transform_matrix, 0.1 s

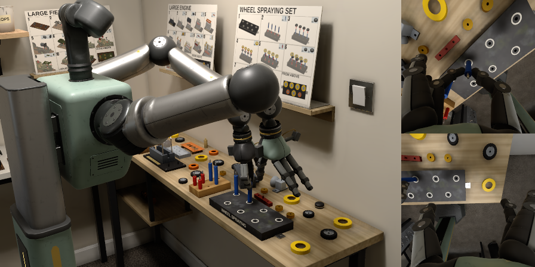R 460 -343 175, 12 -3 -99, 0 -100 3, 126, tips 0 -74 145, 23 103 129, 0 72 147, -23 103 129. L 516 -156 95, 9 -9 -99, -79 -61 -1, 9, tips 0 14 144, 23 -82 144, 0 -12 146, -23 -82 144. Base. Camera -371 -1229 718, 52 80 -31, 83 -56 -5
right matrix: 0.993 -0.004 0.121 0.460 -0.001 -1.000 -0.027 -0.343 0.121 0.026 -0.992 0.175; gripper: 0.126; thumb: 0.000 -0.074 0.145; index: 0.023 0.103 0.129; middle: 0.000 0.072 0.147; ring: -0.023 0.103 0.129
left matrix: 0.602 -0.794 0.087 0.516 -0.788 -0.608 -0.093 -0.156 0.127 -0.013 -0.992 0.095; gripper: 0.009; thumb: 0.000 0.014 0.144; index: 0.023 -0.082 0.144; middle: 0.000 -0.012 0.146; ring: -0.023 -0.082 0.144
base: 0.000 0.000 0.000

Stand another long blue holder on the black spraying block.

right matrix: 0.993 -0.005 0.121 0.460 -0.001 -1.000 -0.027 -0.343 0.122 0.026 -0.992 0.175; gripper: 0.110; thumb: 0.000 -0.063 0.145; index: 0.023 0.102 0.130; middle: 0.000 0.062 0.147; ring: -0.023 0.102 0.130
left matrix: 0.602 -0.794 0.087 0.516 -0.788 -0.608 -0.093 -0.156 0.127 -0.012 -0.992 0.096; gripper: 0.010; thumb: 0.000 0.015 0.144; middle: 0.000 -0.013 0.146
